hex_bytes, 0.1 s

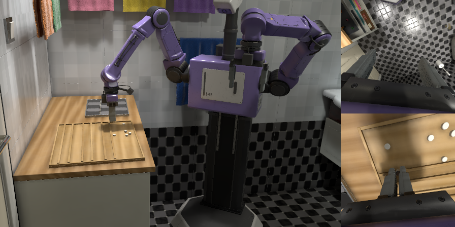R -259 545 1492, 1 100 -1, 23 -1 -97, 11. L 268 279 1121, 0 100 0, 92 0 -39, 94. Base. Camera 597, 1 33 95, 100 -3 0

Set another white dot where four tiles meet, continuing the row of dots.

7CE6CD7FF800800800EDB800800800800800800000800800800
